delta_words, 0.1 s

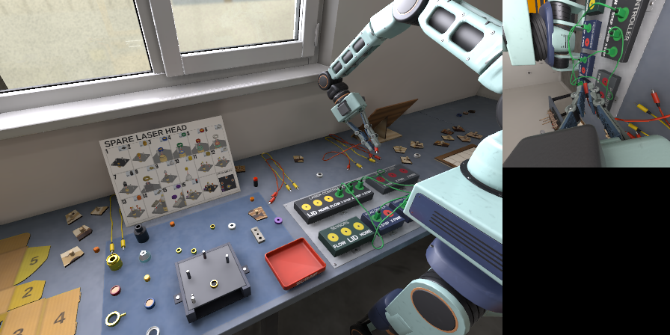R 398 433 746, 42 60 -68, -57 76 31, 10. Base. Camera 587, -2 57 82, 100 4 0

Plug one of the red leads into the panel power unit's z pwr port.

R right 45 up 6 tipaway 12 cw 15 tipright 18 close 10 B500500500
